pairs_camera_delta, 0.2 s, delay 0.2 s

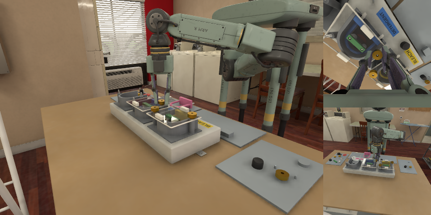R 0 -32 643, 3 94 34, 99 2 -14, 24. Base. Camera 309, -3 -94 -34

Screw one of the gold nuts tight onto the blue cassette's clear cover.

position x=+0 y=+0 z=-1 rotation rx=+0.0 ry=+0.5 rz=+0.2 grip=+10 | base forward=+0 left=+0 turn_left=+0.0
